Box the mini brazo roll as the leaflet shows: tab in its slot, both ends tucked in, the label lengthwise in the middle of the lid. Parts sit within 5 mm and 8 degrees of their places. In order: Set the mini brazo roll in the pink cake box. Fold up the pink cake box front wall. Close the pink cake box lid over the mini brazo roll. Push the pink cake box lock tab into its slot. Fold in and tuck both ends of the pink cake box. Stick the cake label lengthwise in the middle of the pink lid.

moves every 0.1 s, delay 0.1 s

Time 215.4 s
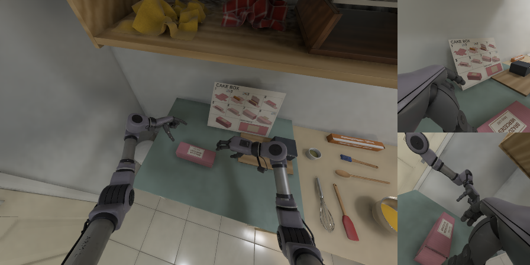C558 R532652319459590516417456534074t515503624i525591626m505591625r489540566l473538559e581647233 L471654351559578479448516416070t515512623i526396625m505456574r489460566l473463560e428629264 E500557

Rt500490499m500511499
Rt501491499i501507500m500511500
Ri501507499m500507500
hold
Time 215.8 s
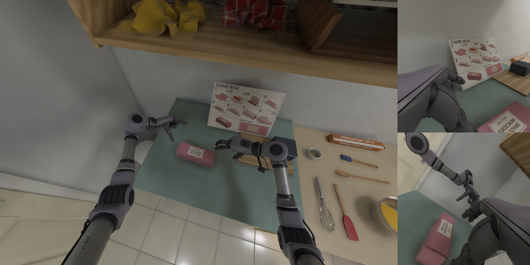C558 R532652319459590516417456534096t515490623i526602625m505605625r489540566l473538559e581646233 L471654351558578479448516416071t515512623i526395625m505456574r489460566l473463560e428629264 E500557

Rt500499500
hold
hold
hold
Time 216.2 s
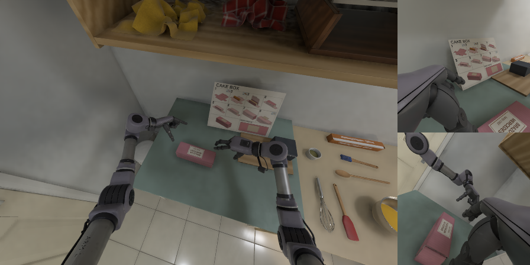C558 R532652319459590516417456534096t515488623i526604625m505606625r489540566l473538559e581646233 L471654351558578479448516416071t515512623i526395625m505456574r489460566l473463560e428629264 E500557

hold
hold
hold
hold
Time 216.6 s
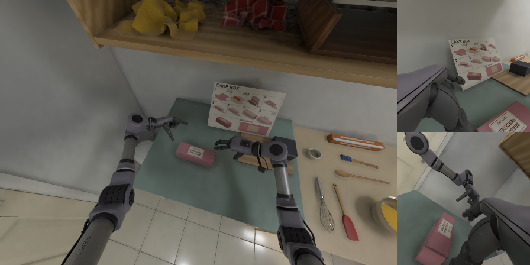C558 R532652319459590516417456534096t515488623i526604625m505606625r489540566l473538559e581646233 L471654351558578479448516416071t515512623i526395625m505456574r489460566l473463560e428629264 E500557

hold
hold
